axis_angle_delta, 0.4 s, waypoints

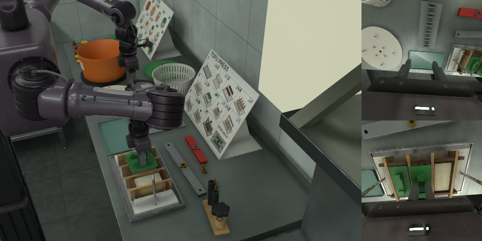R 345 -59 106, 0 0 -100, 0 -100 0, 15. L 410 282 230, 0 0 -100, -1 -100 0, 56. Base. Camera 124 -1076 1008, 28 77 -58, 94 -35 -2

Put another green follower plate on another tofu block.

right position: 0.0 -0.2 -0.1; gripper: 0.7
left position: 0.0 0.0 0.0; rotation: 1.00 -0.04 -0.08 0.1
base: 0.0 0.0 0.0
